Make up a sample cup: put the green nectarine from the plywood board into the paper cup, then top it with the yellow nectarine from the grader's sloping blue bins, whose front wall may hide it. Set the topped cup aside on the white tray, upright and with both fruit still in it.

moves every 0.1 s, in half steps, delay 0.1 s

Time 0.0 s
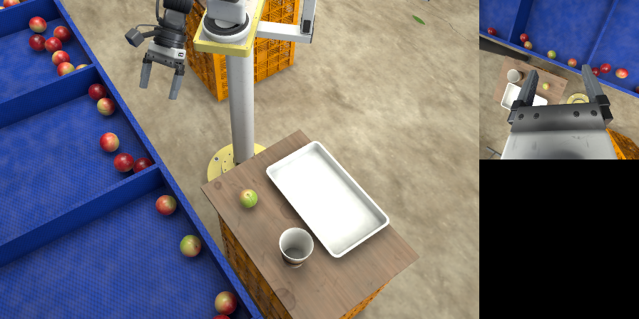C557 R451671403471573438413507549068

hold
R505514497501498498500
R516536491502494493500
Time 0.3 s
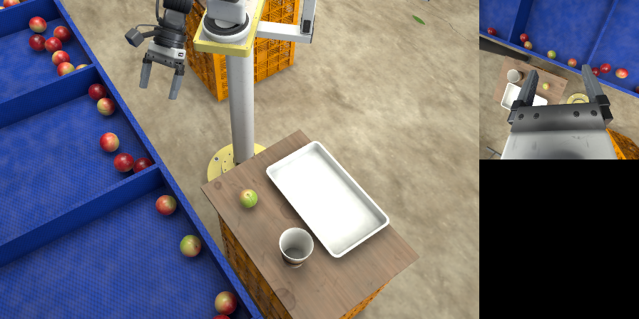C557 R451671403471573438413507549068

R529564484503490489500
R539588477504486484500
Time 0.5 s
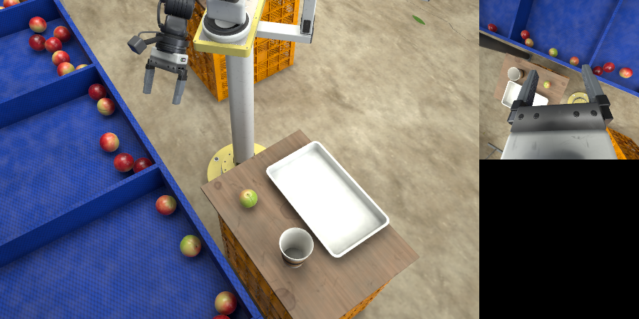C557 R453676402475574438412509547068

R548606477505486482500
R553612482505486482500
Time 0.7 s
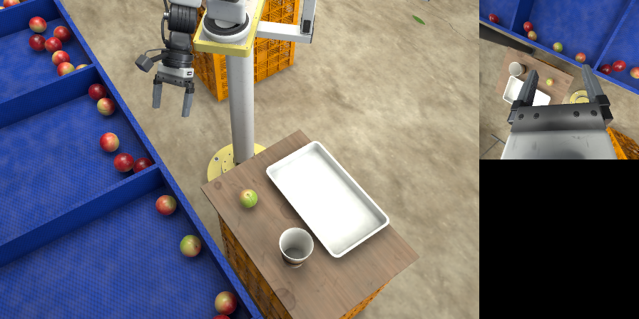C557 R458686399482577438410513543068

R556614491506488484500
R556614501506488484500
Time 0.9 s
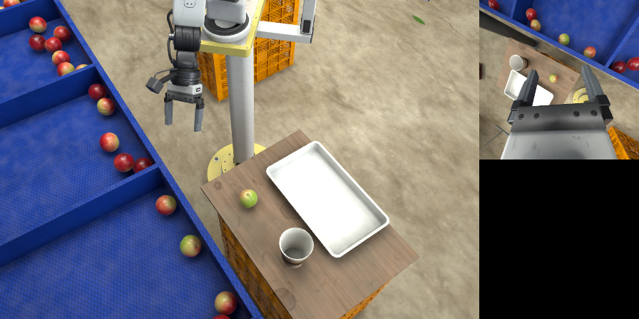C557 R463697398490579439410518539068

R557612512507490486500
R557610520507490488500
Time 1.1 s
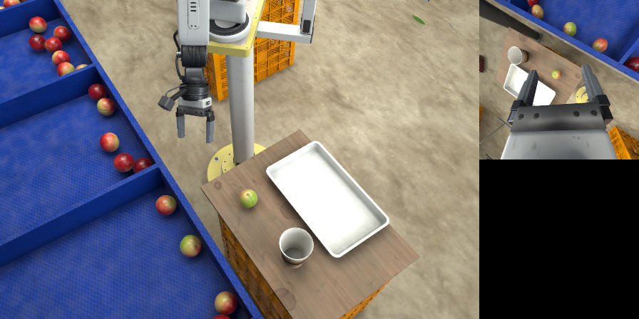C557 R469710398497581441409522535068

R559608526506490492500
R557608528507488494500
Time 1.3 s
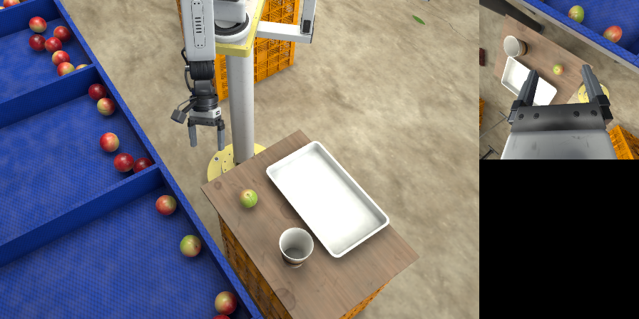C557 R475721400502582443409525533068

R558608530506486498500
R558608530502486499500
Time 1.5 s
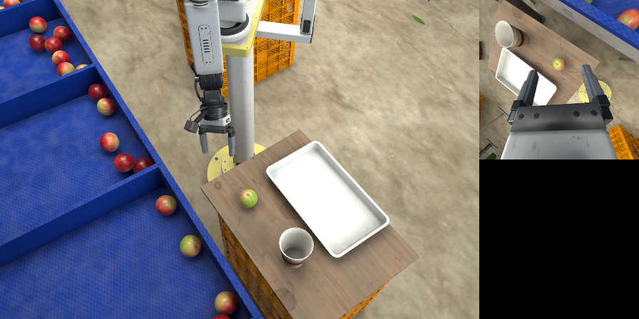C557 R481732403506583445408526529068

R555606529501484502500
R555604527497482505500
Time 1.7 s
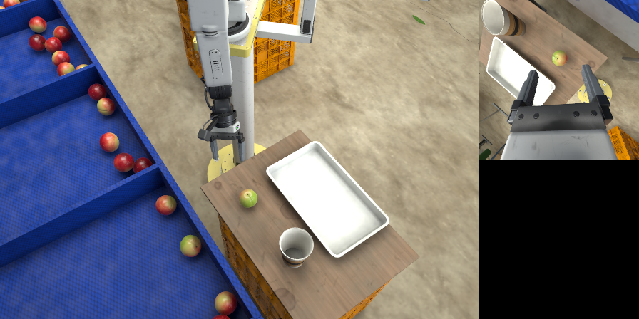C557 R487744406508583445406525524068

R555602527493480506500
R553600527492480508500
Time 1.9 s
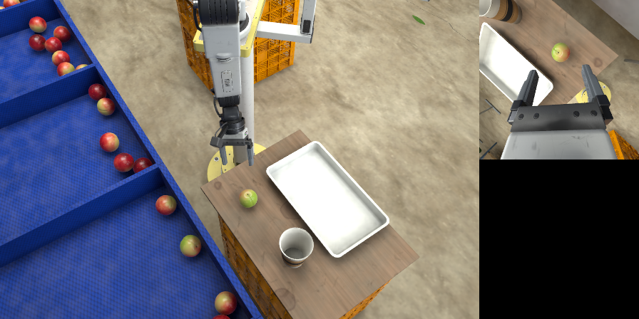C557 R493755409510583445404524518068

R546586523490482509500
R534566518489484507500
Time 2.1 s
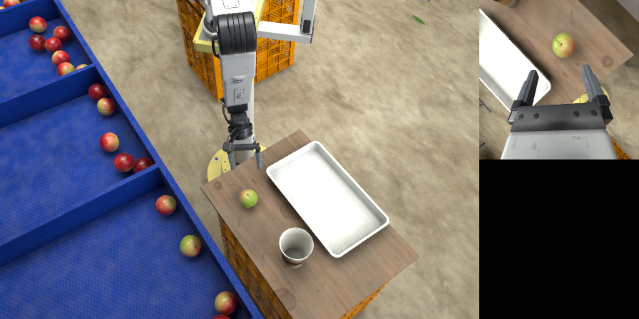C557 R499765412512581443403521510068

R522540511493490504500
R510518506
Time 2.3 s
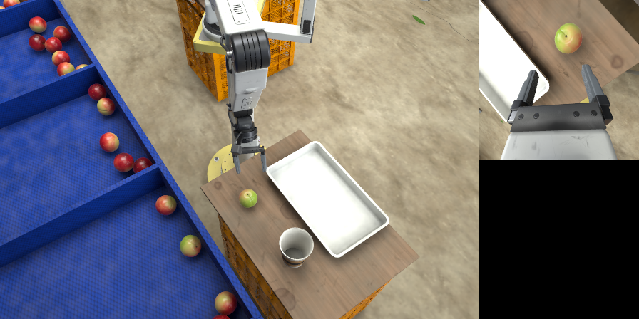C557 R502771413513579441402519504068

R502504501500498500500
hold
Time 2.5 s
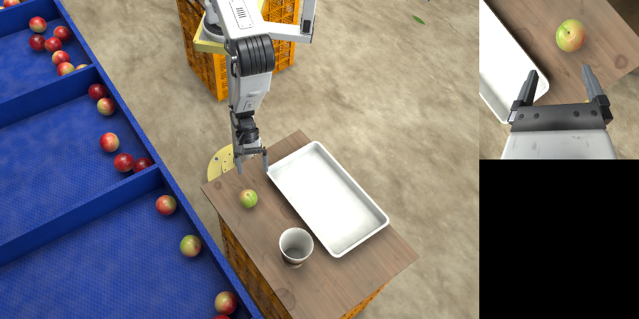C557 R502772414513579440402519503068

hold
R490506484500506500500
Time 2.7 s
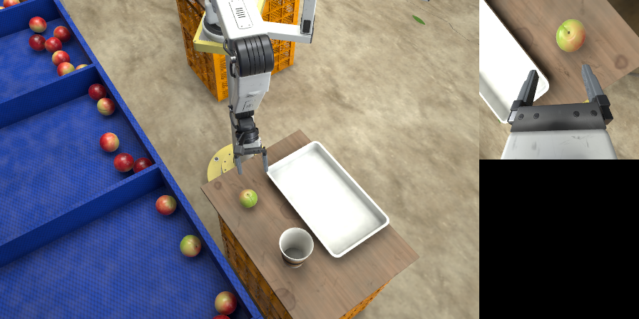C557 R502772413514579440402519502068

R480516466500510500500
R476532449500512500500
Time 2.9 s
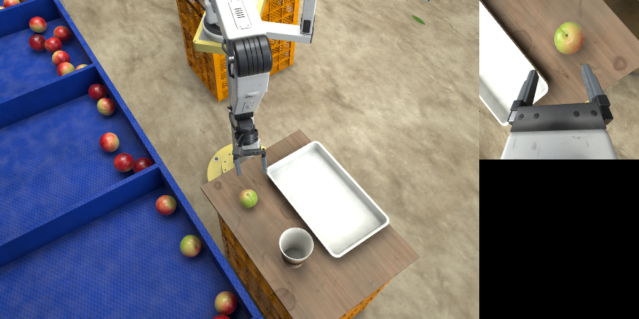C557 R501773411512579440402519505068

R479542444500510500500
R487544452500508500500
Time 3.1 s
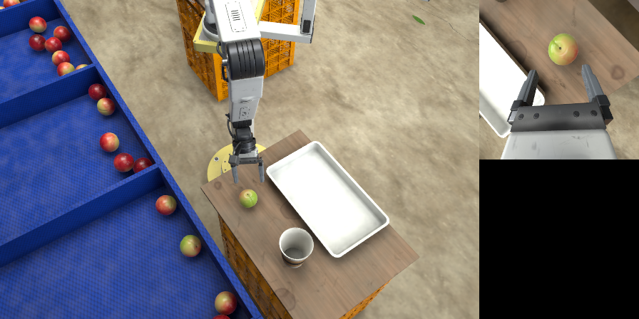C557 R499777406510579440402519509068

R496538464
R501532475
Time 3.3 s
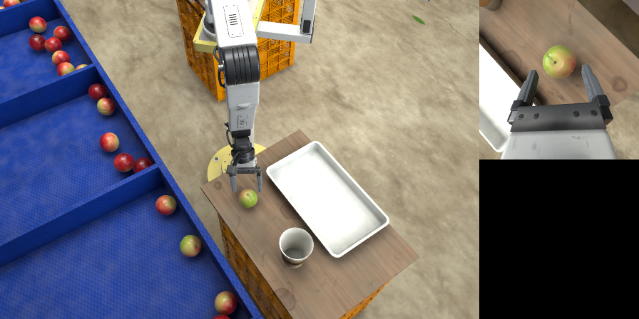C557 R498782401508579439402519511068

R503526481
R503514489
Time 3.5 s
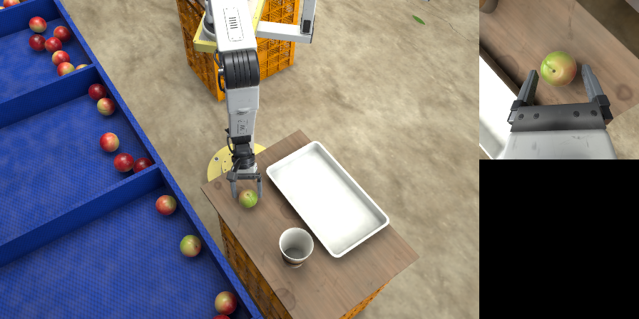C557 R498785398508579439402519512068

R501504496
hold
